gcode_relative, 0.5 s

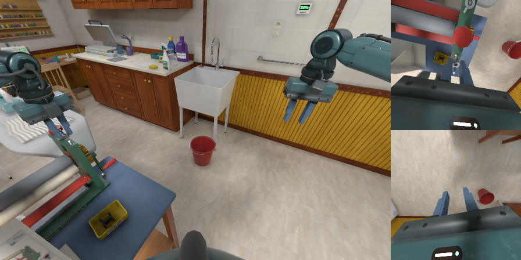R 518 -320 353, 0 1 -100, 27 96 1, 34. L 498 420 313, 0 1 -100, 87 -50 -1, 17. Base. Camera 115 -1 624, 79 -1 -62, -1 -100 0

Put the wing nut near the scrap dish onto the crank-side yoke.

T2 G91 G1 X0.9 Y1.7 Z-9.1 A-0.5 B-0.5 C0.0 S10.0
